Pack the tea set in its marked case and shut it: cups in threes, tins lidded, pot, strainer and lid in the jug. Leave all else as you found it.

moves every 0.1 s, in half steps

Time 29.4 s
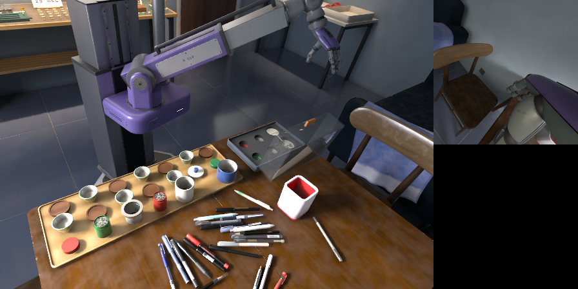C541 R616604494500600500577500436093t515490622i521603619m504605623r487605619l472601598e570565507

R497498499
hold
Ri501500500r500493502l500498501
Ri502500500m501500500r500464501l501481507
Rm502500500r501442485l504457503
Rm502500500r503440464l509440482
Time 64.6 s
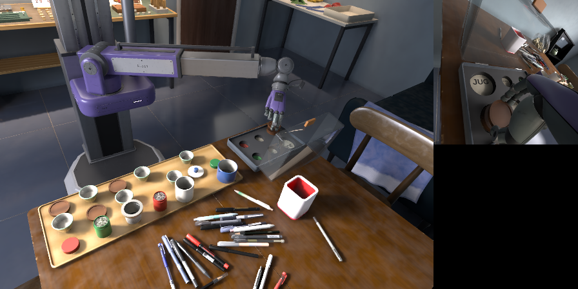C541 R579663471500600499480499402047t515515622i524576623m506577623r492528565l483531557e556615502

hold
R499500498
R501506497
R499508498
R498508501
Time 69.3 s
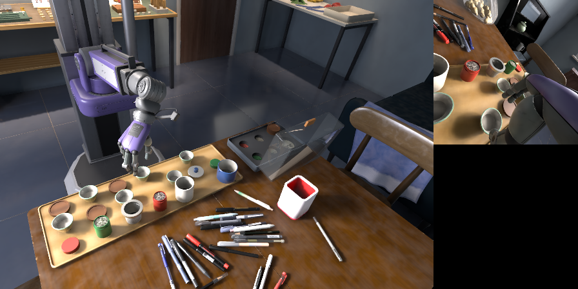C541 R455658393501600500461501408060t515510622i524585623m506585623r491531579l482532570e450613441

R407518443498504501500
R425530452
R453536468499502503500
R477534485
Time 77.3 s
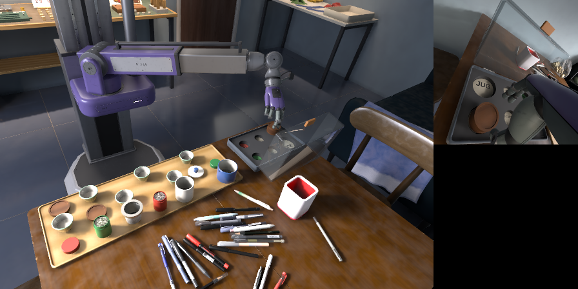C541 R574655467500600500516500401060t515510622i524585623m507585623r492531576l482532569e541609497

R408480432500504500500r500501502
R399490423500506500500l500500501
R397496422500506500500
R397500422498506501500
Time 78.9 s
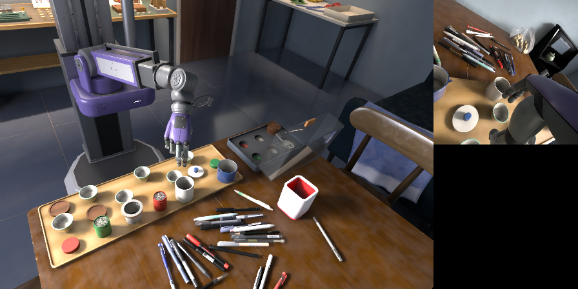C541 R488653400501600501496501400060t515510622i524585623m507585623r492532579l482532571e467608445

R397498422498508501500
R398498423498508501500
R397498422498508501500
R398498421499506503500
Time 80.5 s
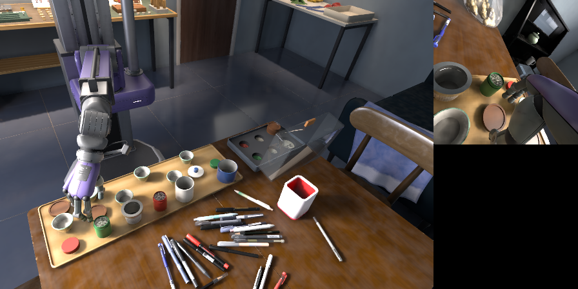C541 R433667358500600500485500401060t515510622i524585623m507585623r492532579l482532571e426619410

hold
R498510501
R498522501
R498526501
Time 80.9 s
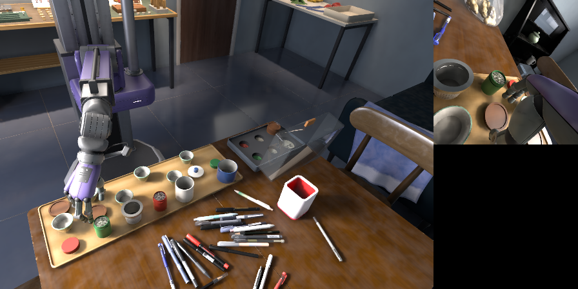C541 R433669358500600500484500401060t515510622i524585623m507585623r492532579l482532571e426621410

R499524503t500502500i500497500m500498500
R499514503t500505500i500494500m500495500
Ri500494500m500495500
R500498500t500504500i500494500m500495500
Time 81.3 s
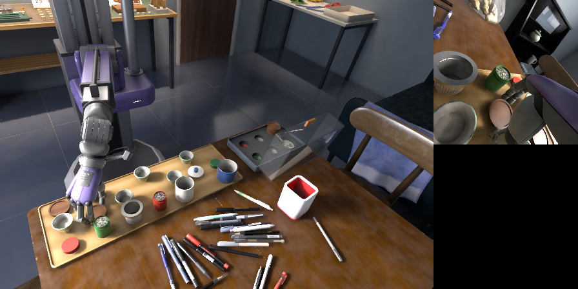C541 R433673358500600500485500401052t515513622i524580623m507581623r492532579l482532571e426624410

Rm500495500
Rt500501500i500498500m500498500r500500499
Rt500508499i499496500m500497499r500499496l501500498
Rt501514498i499494500m500495499l501499496
R498496501t501515497i499493499m500494498r500499496l502499496
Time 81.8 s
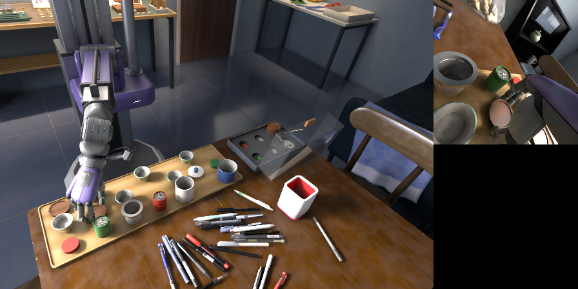C541 R433672358500600500485500401048t515515622i524578623m506578623r492531576l482531568e426624410

R498482501t501516497i499491499m500491498r500499496l502499496
R501464502i499490499r500499496l502499496
R505442506m500492499r500499496l501499496
R516430514500498500500t501514497i500492499r500499496l501499496
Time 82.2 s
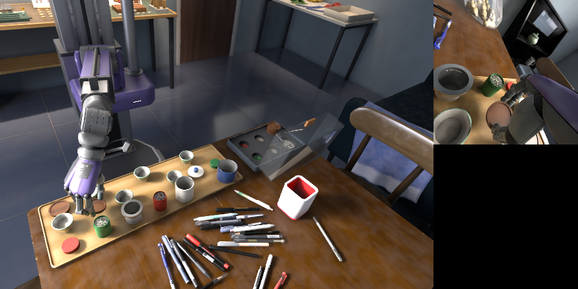C541 R434663359500600500485500401041t515518622i523574623m507574622r492530572l484530562e427618411

R541434533500496500500t501515497m499493499r500499496
R566446552500494500500t501516496r500499496l500500498
R584464566500494500500m499493498r500499496l500501498
R594482572502492499500
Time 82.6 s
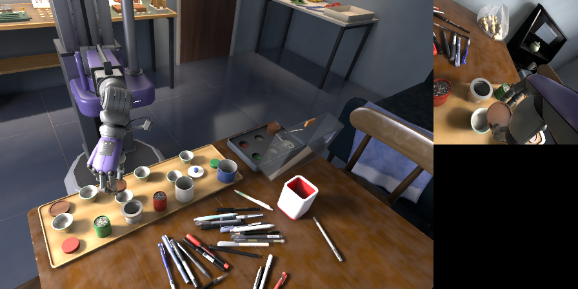C541 R449653371499600499489499401040t515518622i524573623m506574623r492528568l483530559e436609419

R596494573502492499500t502516496r500500496l500501499
R597498575502492499500
R595500576502490499500r500500497l500501499
R595500576502490499500
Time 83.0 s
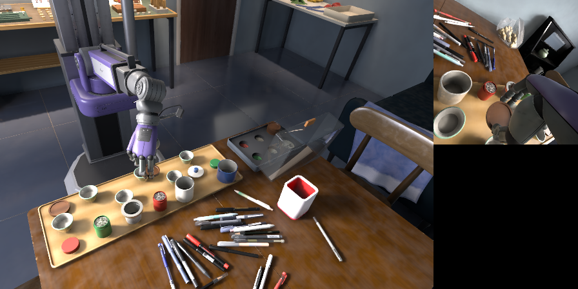C541 R471653387499600500495500400040t515518622i524573623m506574622r492528565l483531557e452608433

R597500575501490497500
R594498574499490498500
R595498576502488499500
R597500575502488499500
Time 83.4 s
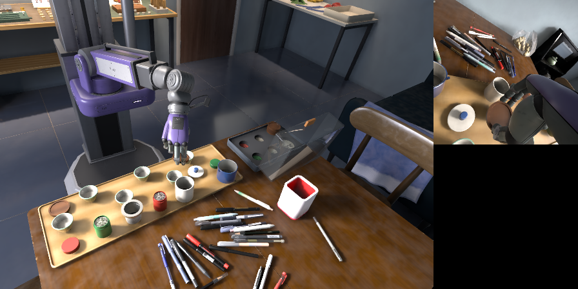C541 R492653403499600500503500400040t515518622i524573623m506574622r492528564l483531557e467608446

R596500573502488499500
R597500575502488499500
R597498575501488497500
R594498574501490497500
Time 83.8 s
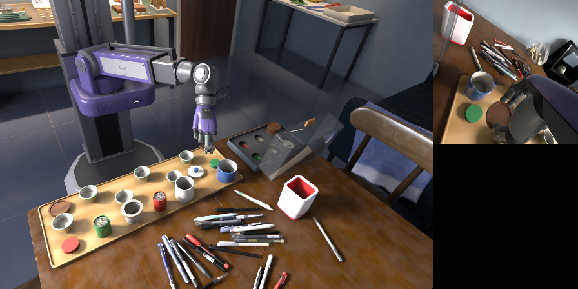C541 R510653417499600499511499401040t515518622i524573623m506574622r492528564l483531557e483608458

R595500576502490499500
R594500574502488499500
R596498573502488499500
R596496573501490497500t503516496i498493499r499501498
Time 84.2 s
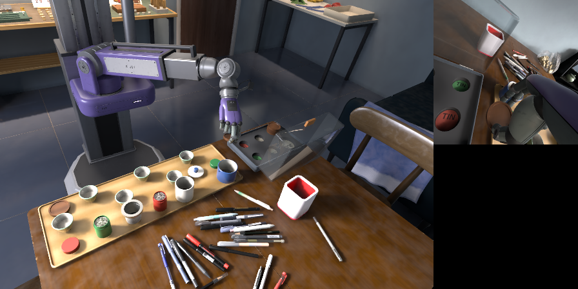C541 R534653436499600500519500402040t515518622i524573623m506574622r492528564l483531557e500608470

R597498575501490497500
R595498576502490499500
R594498574500490500500
R594498574499492498500
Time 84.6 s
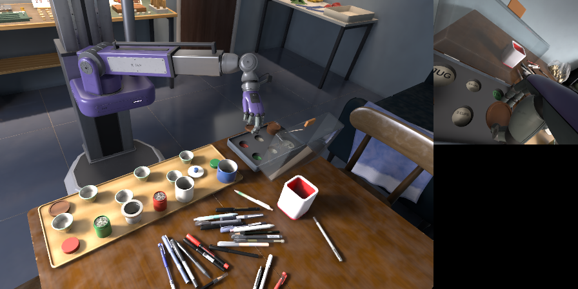C541 R552653450499600500525500403040t516518622i523573623m506573622r492529564l483531556e518608483

R596498573501492497500
R594498572502492499500
R584504566502494499500
R570512555502496499500
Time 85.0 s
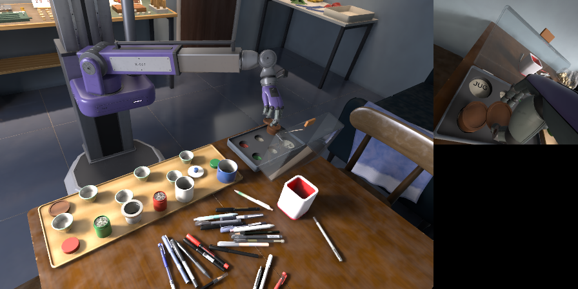C541 R575654467499600500531500405040t516518622i523573623m506573622r492529564l483531556e536608495

R545520536501496497500t500517496m501494499r500500499
R522522518
R505514506
R501504502
